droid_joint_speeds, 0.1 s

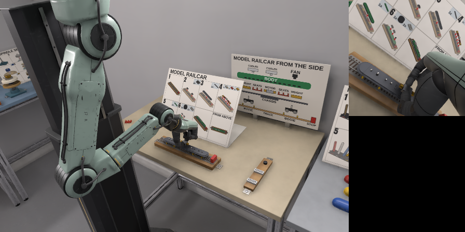R joints -81 -30 135 6 -67 -9, 86 300 50, 0 4 -100, -1 100 4, 5, tips 23 38 129, 25 70 131, 8 54 76, -13 52 67. Torso joints 728. Base. Camera 684 -371 723, -60 62 -51, 76 64 -12

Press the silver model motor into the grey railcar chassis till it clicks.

[0.00, -0.01, -0.07, 0.01, 0.08, -0.01, 1.00, 0.000, 0.000, 0.000, 0.000, 0.000, 0.000, 0.000, 0.000, 0.000, 0.000, 0.000, 0.000, 0.000, 0.000, 0.000, 0.00]
